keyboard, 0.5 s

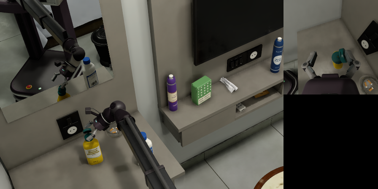R -398 1426 1243, -81 54 -22, -22 7 97, 70. Camera 1661, -7 69 72, 100 10 0

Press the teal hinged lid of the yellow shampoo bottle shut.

> d6 f16 s15 i5 q3 l5
